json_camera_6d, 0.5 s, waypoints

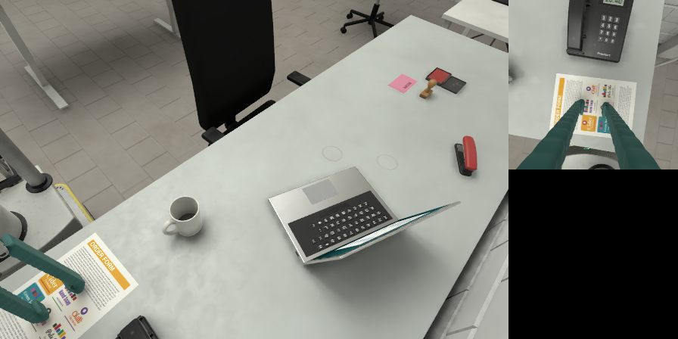R -471 303 700, -4 61 79, -68 57 -47, 60. Camera 1535, 4 -61 -79
{"arm": {"position": [-0.471, 0.303, 0.700], "rotation": [0.735, 0.556, -0.388, -0.677, 0.569, -0.467], "gripper": 0.060}}

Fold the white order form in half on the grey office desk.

{"arm": {"position": [-0.472, 0.305, 0.705], "rotation": [0.735, 0.555, -0.389, -0.677, 0.569, -0.467], "gripper": 0.054}}
